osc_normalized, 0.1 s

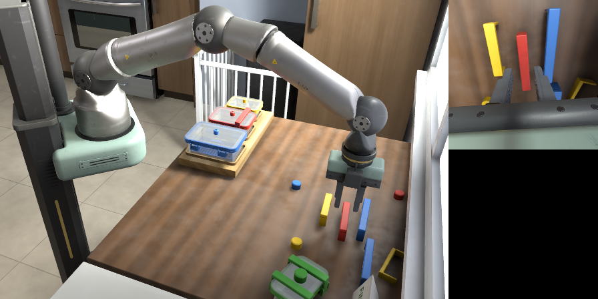R 493 -519 70, 0 1 -100, 76 -65 0, 30. Base. Camera -36 -1087 686, 31 78 -55, 93 -37 1

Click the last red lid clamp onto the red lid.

[-0.001, -0.002, -0.007, 0.000, 0.000, 0.000, 0.46, 0.000, 0.000, 0.000]
